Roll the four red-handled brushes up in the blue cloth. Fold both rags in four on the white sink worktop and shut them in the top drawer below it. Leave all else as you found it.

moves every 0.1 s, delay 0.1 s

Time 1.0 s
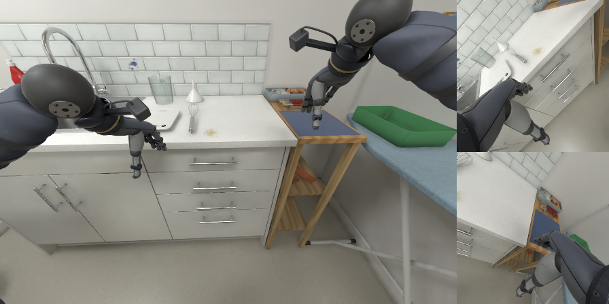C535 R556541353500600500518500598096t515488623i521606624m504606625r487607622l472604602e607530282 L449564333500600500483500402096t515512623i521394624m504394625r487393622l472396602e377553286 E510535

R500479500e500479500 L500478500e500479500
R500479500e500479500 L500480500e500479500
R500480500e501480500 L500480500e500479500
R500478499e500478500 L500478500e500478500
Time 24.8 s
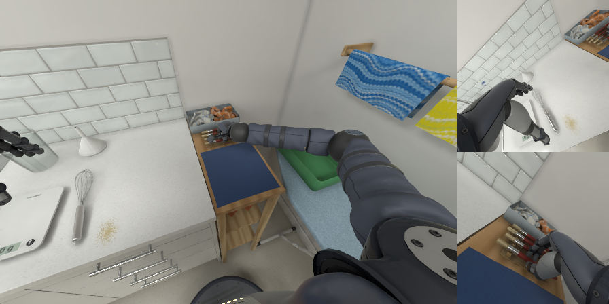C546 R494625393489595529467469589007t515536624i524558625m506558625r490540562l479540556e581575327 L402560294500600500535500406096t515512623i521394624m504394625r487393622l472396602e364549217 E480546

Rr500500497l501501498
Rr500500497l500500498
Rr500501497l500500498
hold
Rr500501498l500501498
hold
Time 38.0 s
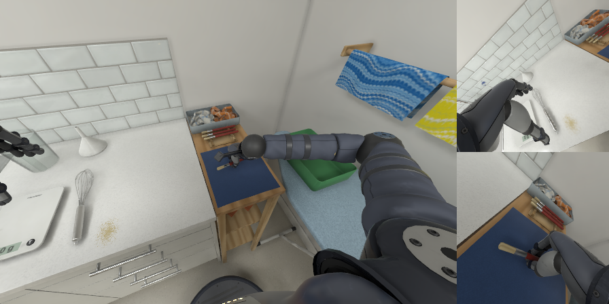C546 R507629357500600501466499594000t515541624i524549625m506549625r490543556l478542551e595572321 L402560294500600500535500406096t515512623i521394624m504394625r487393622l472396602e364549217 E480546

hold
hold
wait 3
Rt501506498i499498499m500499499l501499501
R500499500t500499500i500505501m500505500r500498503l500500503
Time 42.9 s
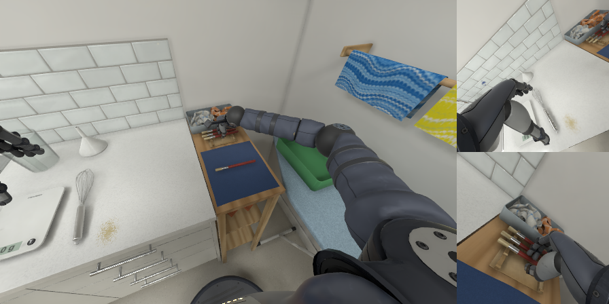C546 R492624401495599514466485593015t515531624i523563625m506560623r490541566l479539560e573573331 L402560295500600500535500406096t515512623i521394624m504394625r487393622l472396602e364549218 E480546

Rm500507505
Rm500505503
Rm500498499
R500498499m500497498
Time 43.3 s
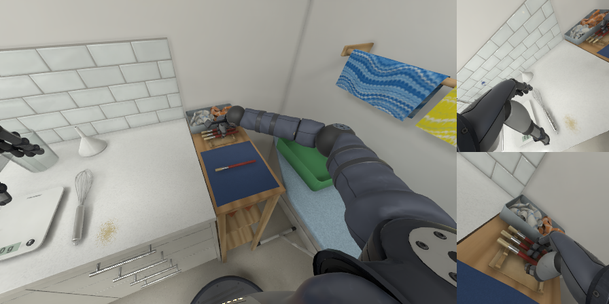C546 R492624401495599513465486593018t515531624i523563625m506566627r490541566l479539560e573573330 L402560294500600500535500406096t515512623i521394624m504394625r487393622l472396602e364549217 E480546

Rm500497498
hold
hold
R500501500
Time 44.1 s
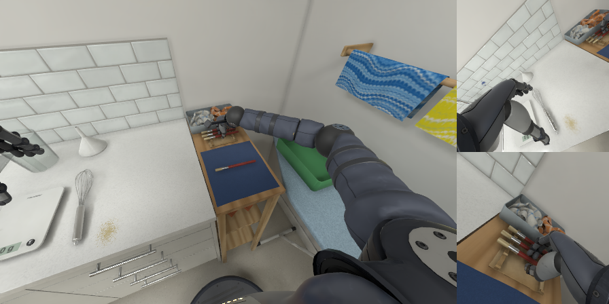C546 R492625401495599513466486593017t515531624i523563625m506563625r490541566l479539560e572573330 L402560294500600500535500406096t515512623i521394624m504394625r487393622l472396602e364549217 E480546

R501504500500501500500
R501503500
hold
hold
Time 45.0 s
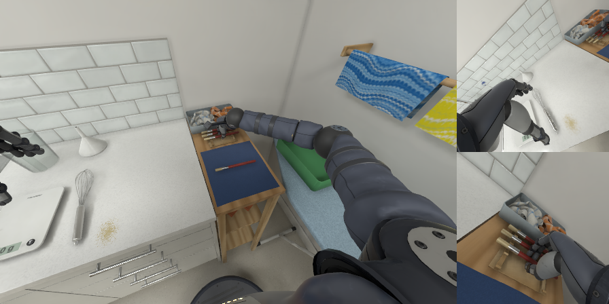C546 R492626402495599514467485593010t515534625i523559626m506560625r490541566l479539560e572574330 L402560294500600500535500406096t515512623i521394624m504394625r487393622l472396602e364549217 E480546

Rt500503499i500498499m500499500
R500503500499499499500t500508497i499497498m500499499r500500499l500500499
Rt501513496i499497498m500498498r500500497l501500497
Rt501511496m500497498
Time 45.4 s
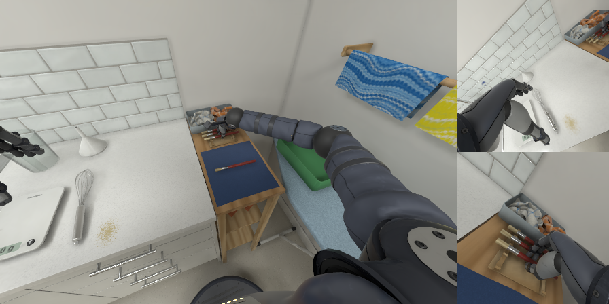C546 R492626402495599514466485593008t515535625i524558625m506559625r490541565l478539559e572574330 L402560294500600500535500406096t515512623i521394624m504394625r487393622l472396602e364549217 E480546

Rt501510497i499495499r500500497l501501497
Ri499495498r500500497l501501497
hold
Rr500500497l500500498
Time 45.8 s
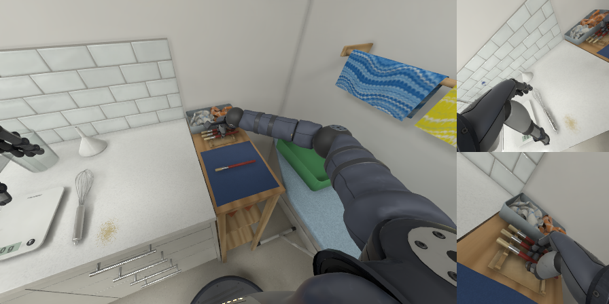C546 R492626402495599514466486593007t515536624i523558625m506559624r490541561l479540555e571574330 L402560294500600500535500406096t515512623i521394624m504394625r487393622l472396602e364549217 E480546

hold
R500502500r500501497l500500498
R501501499
R501499499
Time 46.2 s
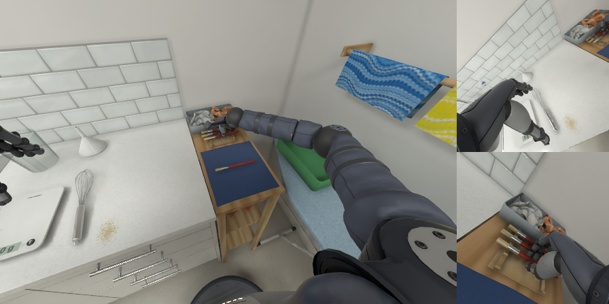C546 R492626402496599514466486593007t515536624i523558625m506559624r491541557l479540552e572574330 L402560294500600500535500406096t515512623i521394624m504394625r487393622l472396602e364549217 E480546

R500497499r499501499l500501499
R500494499
R501492498
R501494499
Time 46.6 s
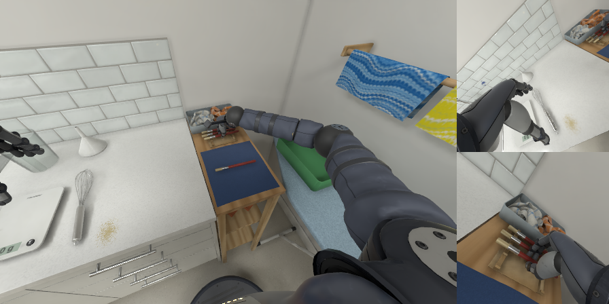C546 R493624401496599513466486593007t515536624i523558625m506559624r490542557l479541552e572573330 L402560294500600500535500406096t515512623i521394624m504394625r487393622l472396602e364549217 E480546

Rr500501499l500501499
hold
hold
R501495496
R502490491
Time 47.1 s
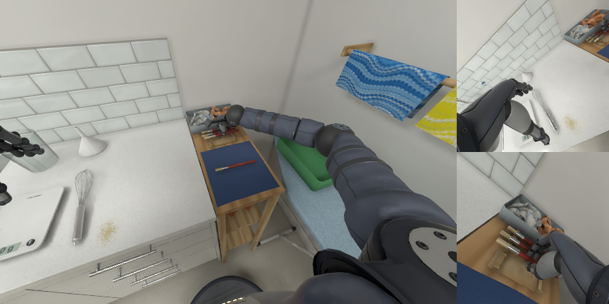C546 R493624401496599513466486593007t515536624i523558625m506559624r490543556l478542551e572573330 L402560294500600500535500406096t515512623i521394624m504394625r487393622l472396602e364549217 E480546

R503489489
R504491489
R505494487
R505497485499501500500
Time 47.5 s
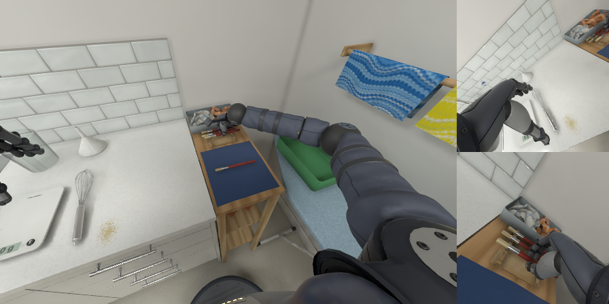C546 R494620397496599513466486593007t515536624i523558625m506559624r490543556l478542551e576571330 L402560294500600500535500406096t515512623i521394624m504394625r487393622l472396602e364549217 E480546

R506500482498501500500e511496497
R506500481497500499500
R507500480
R507501478497500499500
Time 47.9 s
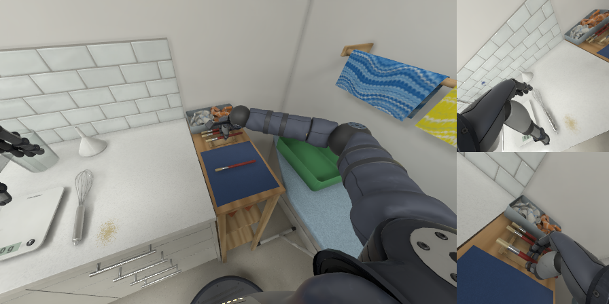C546 R497619389496599511467489594007t515536624i523558625m506559624r490543556l478542551e582570328 L402560294500600500535500406096t515512623i521394624m504394625r487393622l472396602e364549217 E480546

R508502477497500499500
R507501476497500499500
R508502476497500499500
R508502475497500499500
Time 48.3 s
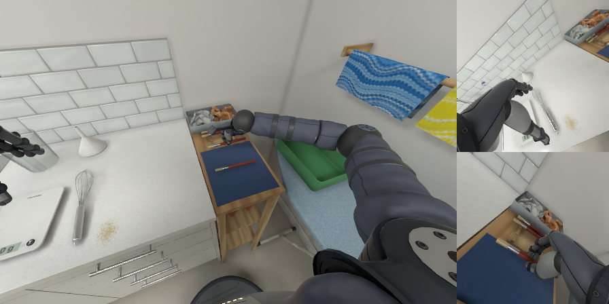C546 R500620379498600507467492594007t515536624i523558625m506559624r490543556l478542551e587570325 L402560294500600500535500406096t515512623i521394624m504394625r487393622l472396602e364549217 E480546

R508501475497500499500
R508501475497500499500
R508501475497500499500e511496495
R508502476497500499500e511496495
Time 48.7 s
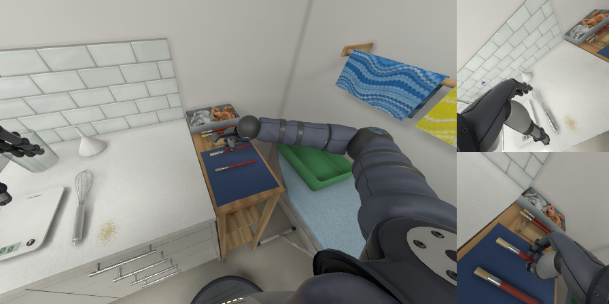C546 R503620369499600504467496594007t515536624i523558625m506559624r490543556l478542551e591571323 L402560294500600500535500406096t515512623i521394624m504394625r487393622l472396602e364549217 E480546

R507502477e509498495
R507503478498500499500
R507503479
R507504480
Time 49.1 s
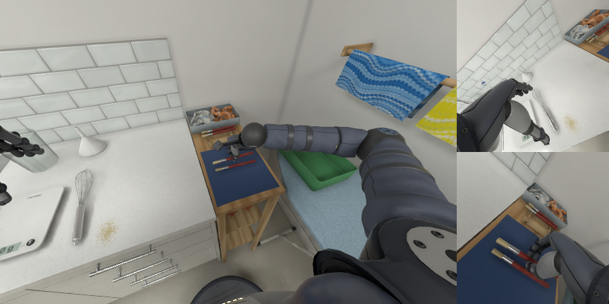C546 R506621359500600501467499594007t515536624i523558625m506559624r490543556l478542551e595569321 L402560294500600500535500406096t515512623i521394624m504394625r487393622l472396602e364549217 E480546

R507504482
R506504484
R504506488
R503509491
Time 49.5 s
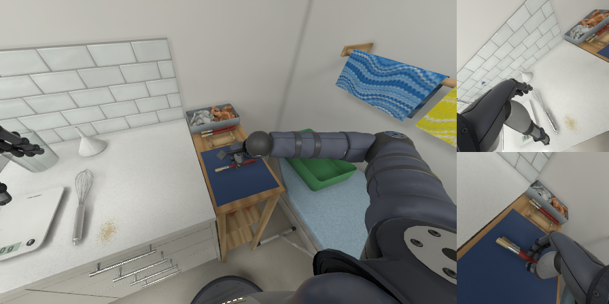C546 R509623351500600500467500594007t515536624i523558625m506559624r490543556l478542551e599570319 L402560294500600500535500406096t515512623i521394624m504394625r487393622l472396602e364549217 E480546

R502511495
R501512497
R500508499
hold
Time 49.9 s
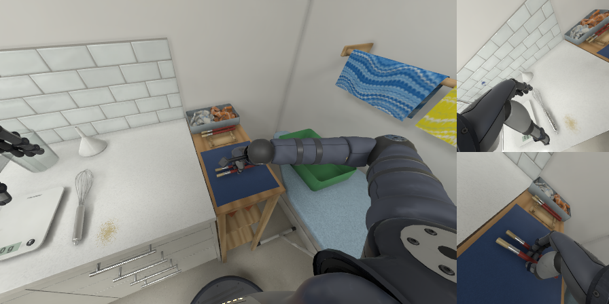C546 R510628348500600500467500594007t515536624i523558625m506559624r490543556l478542551e599572317 L402560294500600500535500406096t515512623i521394624m504394625r487393622l472396602e364549217 E480546

R500500500
hold
hold
R500502500500499501500t502509497
R501503500
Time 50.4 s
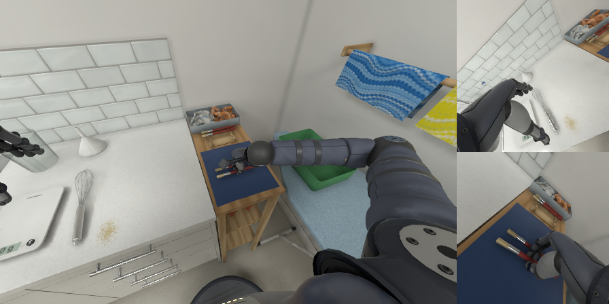C546 R510628348500600500467500594007t515536624i523558625m506559624r490543556l478542551e599572317 L402560294500600500535500406096t515512623i521394624m504394625r487393622l472396602e364549217 E480546

hold
hold
hold
Rt501505499i500497500m500498500
Rt499500500i500499500m500499500
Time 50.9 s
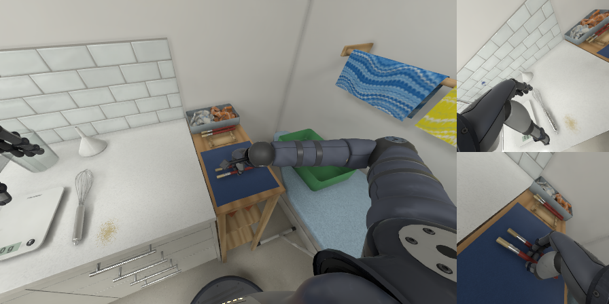C546 R510629348499600500466500594008t516536624i523558625m506559624r490543556l478542551e600573317 L402560294500600500535500406096t515512623i521394624m504394625r487393622l472396602e364549217 E480546

Rt500498500i500501500m500501500
Rt500498500i500503500m500503500
Ri500502500
hold
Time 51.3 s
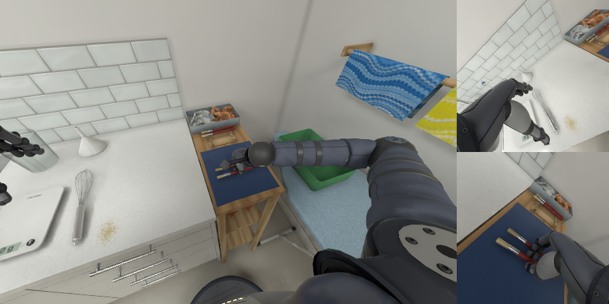C546 R510629348499600500466500594012t515534624i524561626m506561625r490543556l478542551e600573317 L402560294500600500535500406096t515512623i521394624m504394625r487393622l472396602e364549217 E480546

hold
hold
Rm500500499
hold
hold
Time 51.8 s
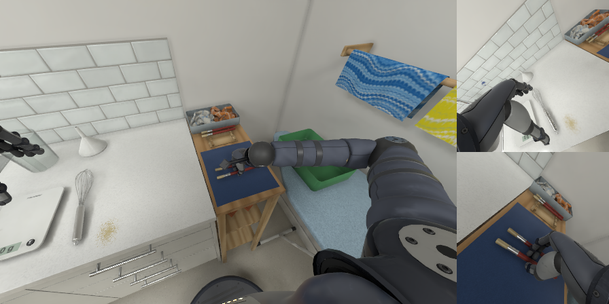C546 R510629348499600500466500594013t515533624i524561625m506562624r490543556l478542551e600573317 L402560294500600500535500406096t515512623i521394624m504394625r487393622l472396602e364549217 E480546

Rt500499500i500501500m500499501r500499502l500499501
Rm500500501
Rt500499500l500499501
Rt500499500r500500502l500500501
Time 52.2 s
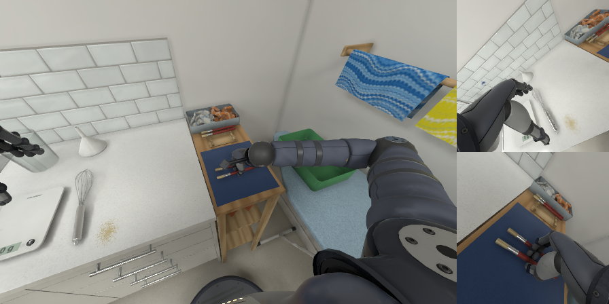C546 R510629348499600500466500594014t515532624i524562625m506561625r490542558l478541552e600573317 L402560294500600500535500406096t515512623i521394624m504394625r487393622l472396602e364549217 E480546

R500496500l501500501
R500488500r500500502l501500502
R500481501r500498503
R499480502r500498503l501498503
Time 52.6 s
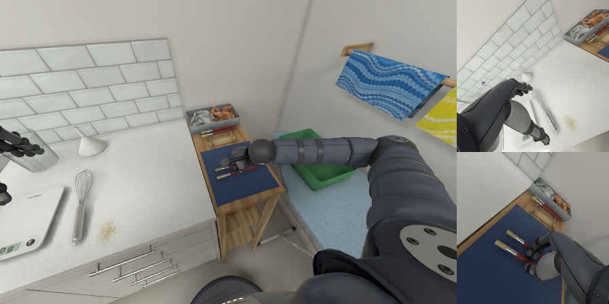C546 R510626348499600500466500594015t515532624i524562625m506562625r490542560l478541553e600572317 L402560294500600500535500406096t515512623i521394624m504394625r487393622l472396602e364549217 E480546

R498483506r500498503l501498503
R496487512502500500500m500501500r500500502l500498503e496492505
R493491518503500501500r500500502l500500502
R491495523503500501500r500500502l500500502
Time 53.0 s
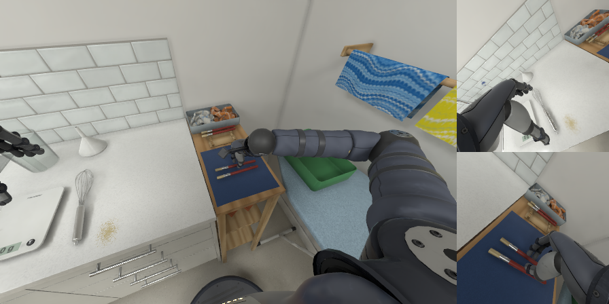C546 R509619352499600502466498594015t515532624i524562625m506562625r490540563l479538557e599569318 L402560294500600500535500406096t515512623i521394624m504394625r487393622l472396602e364549217 E480546

R490497526504500501500r500500502
R490496529505500502500l500500502
R489496530505500502500
R488496531505500502500
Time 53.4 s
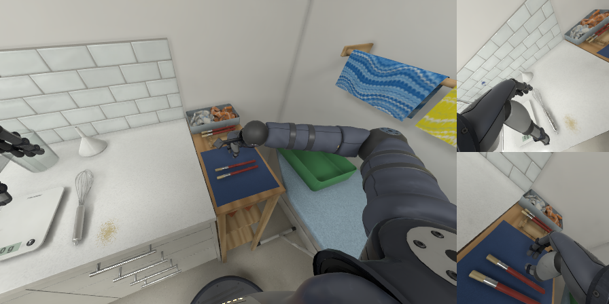C546 R505617364497600508466492594015t515532624i524562625m506563625r490540566l479538559e595569321 L402560294500600500535500406096t515512623i521394624m504394625r487393622l472396602e364549217 E480546

R488496532505500502500
R488496533505500502500e486499508
R488496533505500501500e486498508
R488496533506500501500e484500508
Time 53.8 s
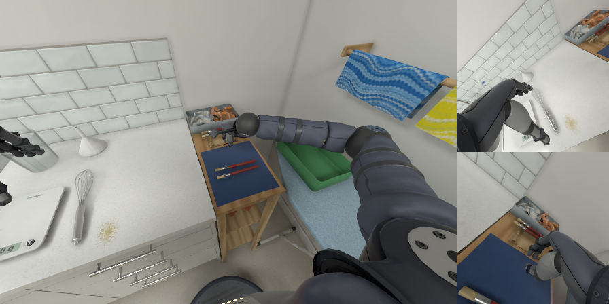C546 R499616378494599514466485593015t515532624i524562625m506563625r490540566l478539560e589570324 L402560294500600500535500406096t515512623i521394624m504394625r487393622l472396602e364549217 E480546

R489497532505500502500
R489497530505500502500
R489497529505500502500
R490497527505500502500
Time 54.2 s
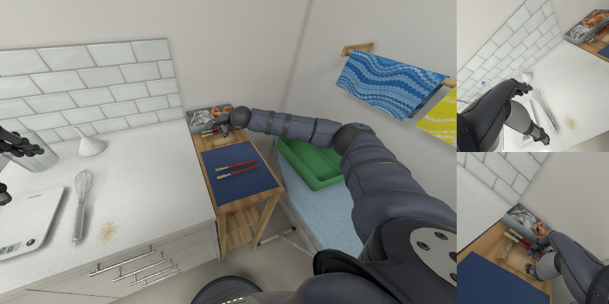C546 R494614392492597521466478591015t515532624i524562625m506563625r490540566l478539560e582570328 L402560294500600500535500406096t515512623i521394624m504394625r487393622l472396602e364549217 E480546

R491500525504500501500
R492504523
R493508520
R495512516
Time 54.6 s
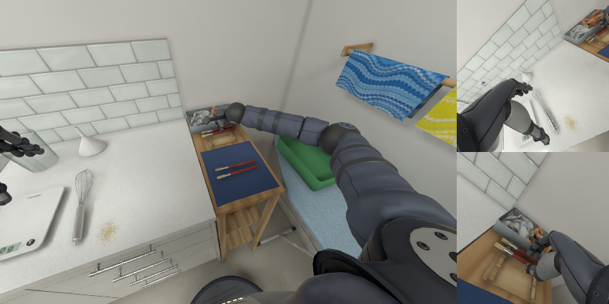C546 R490615403491596525467474590015t515532624i524562625m506563625r490540566l478539560e575571330 L402560294500600500535500406096t515512623i521394624m504394625r487393622l472396602e364549217 E480546

R496515511e490502502
R497516506
R499512503
R500507501
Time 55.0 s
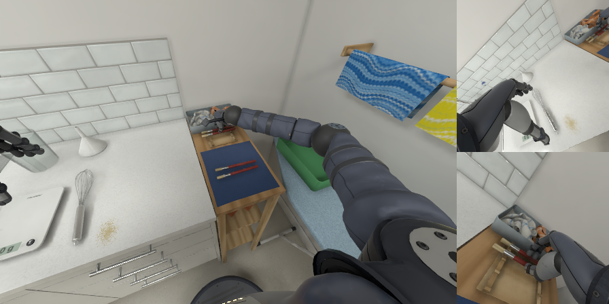C546 R489621407491596525467473590015t515532624i524562625m506563625r490540566l478539560e570573331 L402560294500600500535500406096t515512623i521394624m504394625r487393622l472396602e364549217 E480546

hold
hold
R500500499
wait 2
R501501500
R501503500
R500504500
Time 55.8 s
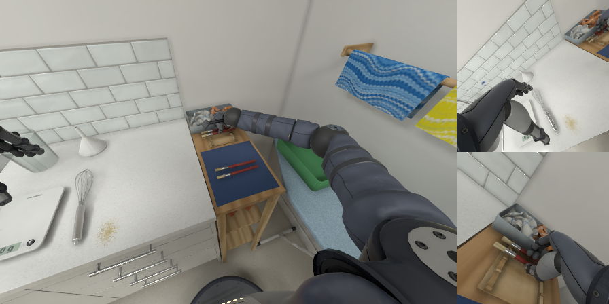C546 R489622408491596525467473590015t515532624i524562625m506563625r490540566l478539560e570574331 L402560294500600500535500406096t515512623i521394624m504394625r487393622l472396602e364549217 E480546

R500504500501501501500
R500504500
R500505499
R500505500
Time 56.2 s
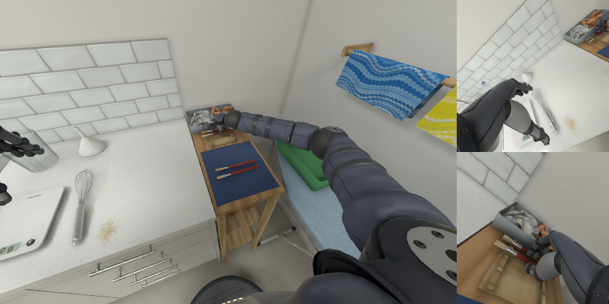C546 R489624408491596526468472590015t515532624i524562625m506563625r490540566l478539560e570575330 L402560294500600500535500406096t515512623i521394624m504394625r487393622l472396602e364549217 E480546

R500505500
R501504500
R501503499
hold
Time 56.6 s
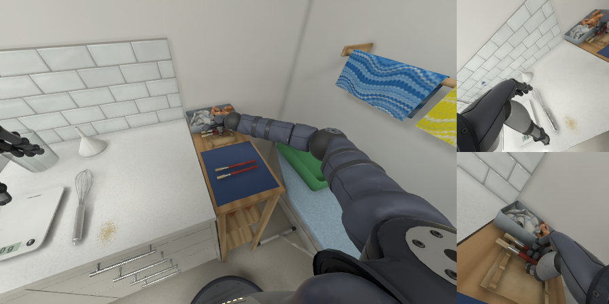C546 R489626408491596526468472590015t515532624i524562625m506562625r490540566l478539560e570576330 L402560294500600500535500406096t515512623i521394624m504394625r487393622l472396602e364549217 E480546

R500501500m500500501
hold
Rt500499500
hold
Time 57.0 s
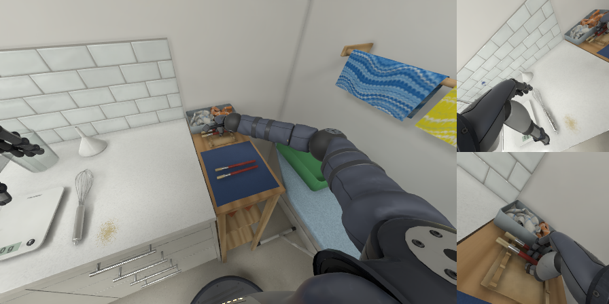C546 R489627408491596526468472590015t515532624i524562625m506562626r490540566l478539560e570576330 L402560294500600500535500406096t515512623i521394624m504394625r487393622l472396602e364549217 E480546

Rt500504500i500495500m500494500
hold
Rt500504500i500494500m500494499
Rt500501500i500499500m500498499
Rt500505498i499497498m500497498l500501499
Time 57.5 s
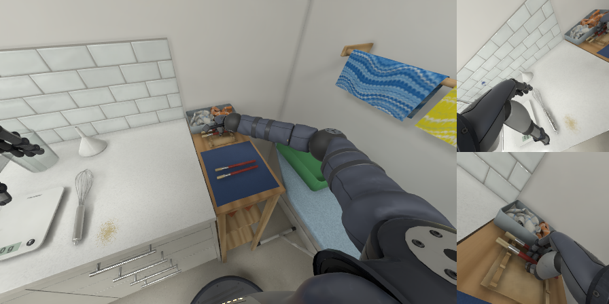C546 R489627408491596526468472590009t515534625i524558626m507558626r490540566l478539560e570576330 L402560294500600500535500406096t515512623i521394624m504394625r487393622l472396602e364549217 E480546

Rt501510497i499496498m499495498r500500497l501500497
Rt501511496i499495498l501501497
Rt501510497r500500497
Rr500500497l501501498
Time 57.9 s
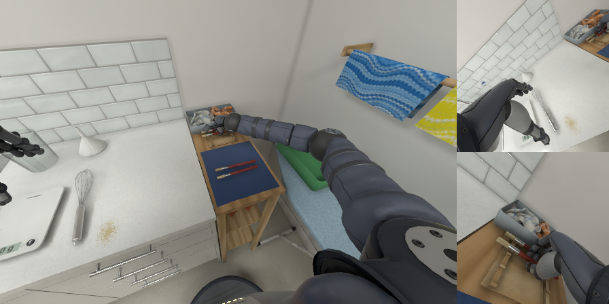C546 R489627407491596526468472590007t515535624i524557625m506557626r490540563l479539557e570576330 L402560294500600500535500406096t515512623i521394624m504394625r487393622l472396602e364549217 E480546

Rm500495498l500500498
Rr500500497l500500498
hold
Rr500501497l500501498
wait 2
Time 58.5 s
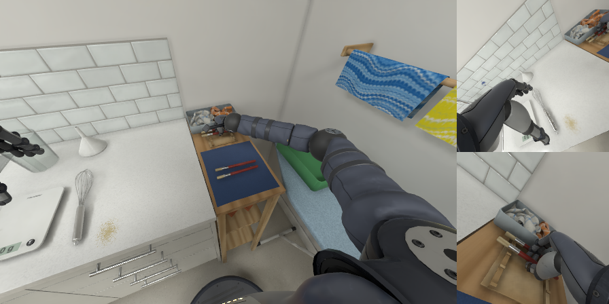C546 R489627407491596526468472590007t515535624i524557625m506557626r490540558l479540553e570577330 L402560294500600500535500406096t515512623i521394624m504394625r487393622l472396602e364549217 E480546

R500499500r500501499l500501498
R500497499
R500496499
R501495499r499501499
R501494498
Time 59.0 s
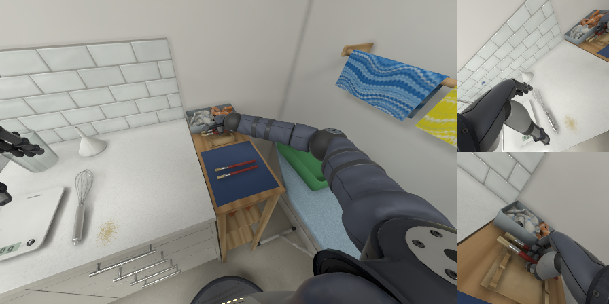C546 R489626407491596526468472590007t515535624i524557625m506557626r490541557l478542551e570576330 L402560294500600500535500406096t515512623i521394624m504394625r487393622l472396602e364549217 E480546

R501493498
R500495499
hold
hold
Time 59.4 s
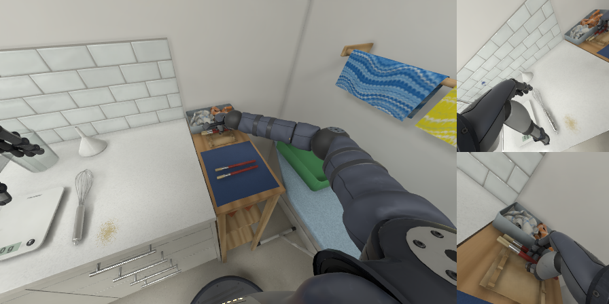C546 R489623407491596526468472590007t515535624i524557625m506557626r490542556l478542551e571575330 L402560294500600500535500406096t515512623i521394624m504394625r487393622l472396602e364549217 E480546

hold
R502496495
R504491491
R505490489
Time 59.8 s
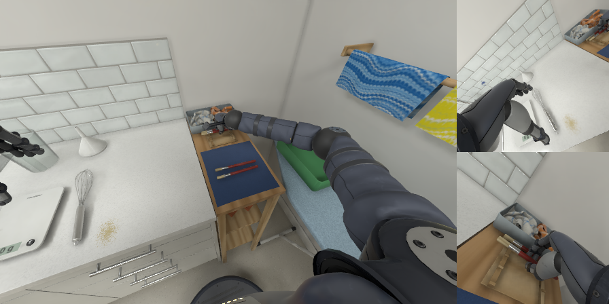C546 R490622405490596526468472590007t515535624i524557625m506557626r490542556l478542551e571575330 L402560294500600500535500406096t515512623i521394624m504394625r487393622l472396602e364549217 E480546

R505492488
R505496486499500499500
R505498485497500499500
R505500484497500499500
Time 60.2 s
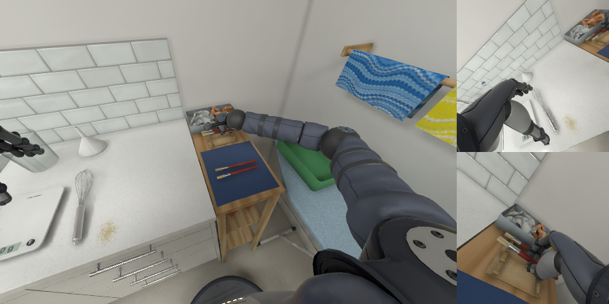C546 R492619400491596525468473591007t515535624i524557625m506557626r490542556l478542551e576574329 L402560294500600500535500406096t515512623i521394624m504394625r487393622l472396602e364549217 E480546

R507500483497500499500e511496497
R507501481497500499500e512495497
R507500480497499499500
R508500479497499499500
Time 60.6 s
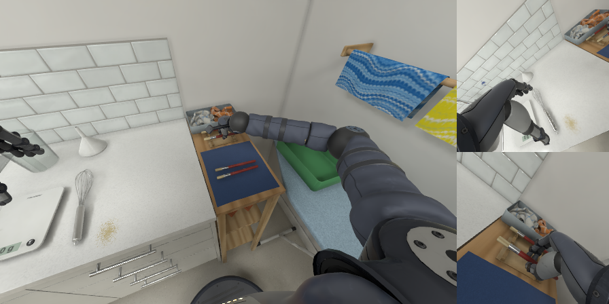C546 R495620391492598521467478592007t515535624i524557625m506557626r490542556l478542551e582572327 L402560294500600500535500406096t515512623i521394624m504394625r487393622l472396602e364549217 E480546

R508500479496500499500
R508501478496500499500t500509498r500501499
R509501477496500498500
R509501476496500498500
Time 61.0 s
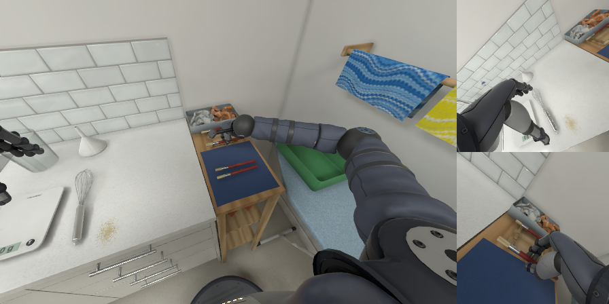C546 R498620383494598516466482593007t515535624i524557625m506557626r490542556l478542551e586572326 L402560294500600500535500406096t515512623i521394624m504394625r487393622l472396602e364549217 E480546

R509501475496500498500
R509501475496500499500
R509500475496500499500e511495495
R509500475496500498500e509494496
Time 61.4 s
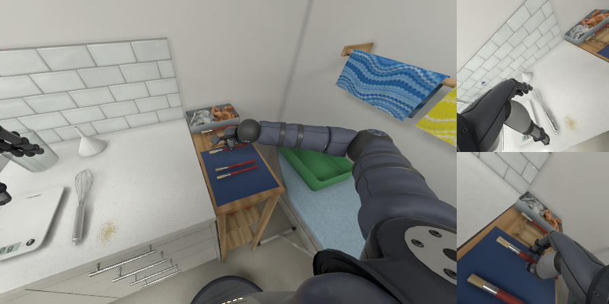C546 R502620372496599511466488593007t515535624i524557625m506557626r490543556l478542551e591572323 L402560294500600500535500406096t515512623i521394624m504394625r487393622l472396602e364549217 E480546

R509500476496500498500
R509502476496500499500
R509502476496500499500
R508501477496500499500
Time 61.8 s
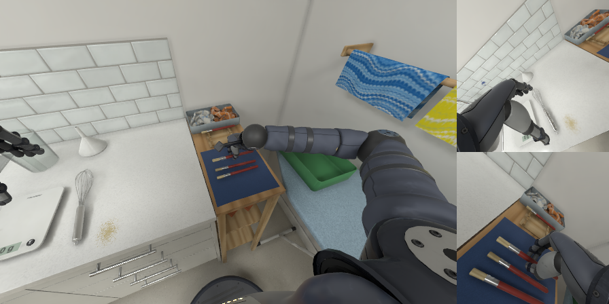C546 R506621361498600506466494594007t515535624i524557625m506557626r490543556l478542551e595570321 L402560294500600500535500406096t515512623i521394624m504394625r487393622l472396602e364549217 E480546

R508500478496500498500
R507501479
R507503480498500499500
R507504481
